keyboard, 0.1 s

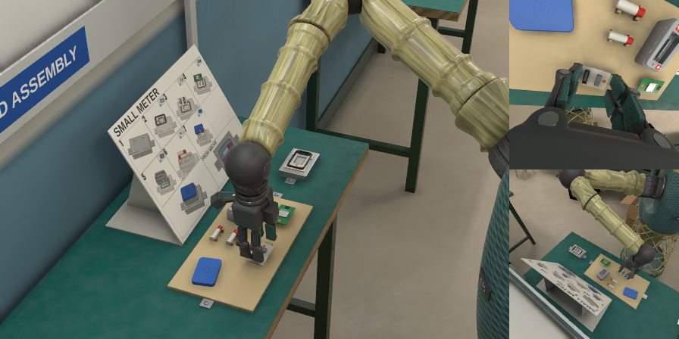R -5 1081 1255, 8 98 18, 43 -20 88, 50. Camera 1936, -1 58 81, 100 1 0

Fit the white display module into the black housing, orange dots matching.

> f4 x6
